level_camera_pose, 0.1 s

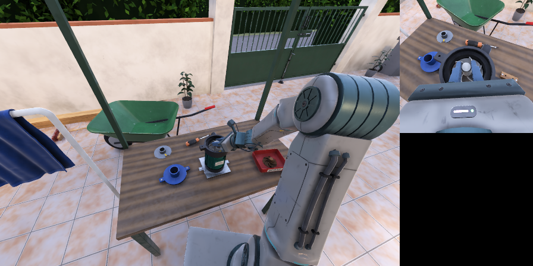R 87 545 527, -58 62 53, 67 -1 75, 22. Base. Head 7 42. Camera 749, 0 67 74, 100 0 0
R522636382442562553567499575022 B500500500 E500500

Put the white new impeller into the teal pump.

R522636382442562553567498574048 E499500
